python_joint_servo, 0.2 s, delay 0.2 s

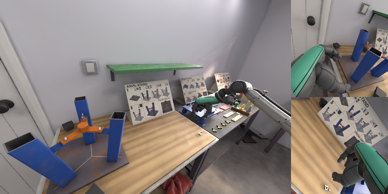R joints 32 71 0 96 86 -78 -25, 516 -436 194, 6 -5 -100, 86 52 3, 16, tips 15 25 124, 15 69 125, 6 43 74, -10 40 66, -22 39 59. L joints -7 29 66 128 97 -91 28, 339 385 245, 26 -77 -58, -96 -25 -11, 72, tips 15 -4 124, 23 -90 125, 7 -90 126, -10 -40 66, -22 -39 59. Torso joints 216. Base. Head -15 16. Camera 164 -24 498, 87 -25 -42, -25 -97 4
right.servo_j([0.566, 1.246, -0.007, 1.674, 1.504, -1.358, -0.430])
right.gripper.move(0.016)
right.move_thumb(0.015, 0.025, 0.124)
right.move_index(0.015, 0.069, 0.125)
right.move_middle(0.006, 0.043, 0.074)
right.move_ring(-0.010, 0.040, 0.066)
right.move_little(-0.022, 0.039, 0.059)
left.servo_j([-0.118, 0.511, 1.148, 2.240, 1.695, -1.589, 0.489])
left.gripper.move(0.072)
left.move_thumb(0.015, -0.004, 0.124)
left.move_index(0.023, -0.090, 0.125)
left.move_middle(0.007, -0.090, 0.126)
left.move_ring(-0.010, -0.040, 0.066)
left.move_little(-0.022, -0.039, 0.059)
torso.move(0.216)
base.move(0.000, 0.000, 0.000)
head.move(-0.260, 0.278)

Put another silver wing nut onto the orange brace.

right.servo_j([0.429, 1.186, 0.003, 1.523, 1.430, -1.219, -0.455])
right.move_thumb(0.015, 0.026, 0.124)
right.move_middle(0.006, 0.044, 0.074)
right.move_ring(-0.010, 0.040, 0.065)
left.move_index(0.024, -0.090, 0.125)
left.move_little(-0.021, -0.039, 0.060)
